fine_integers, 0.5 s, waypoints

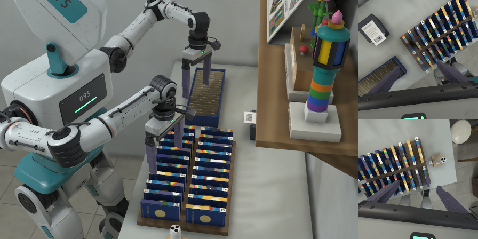R 439 29 265, 0 0 -100, 0 -100 0, 128. L 328 388 279, 4 -11 -99, -2 -99 11, 128. Base. Camera 1031 -767 1191, -44 65 -62, 83 55 -1
43950,2905,26525,-31406,7,-3,12800,32792,38828,27909,30302,-304,651,12800,0,0,0

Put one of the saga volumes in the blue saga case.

43951,2895,26483,-31402,10,-31,12800,34954,37890,25992,28326,-2019,1519,12800,-2,2,3
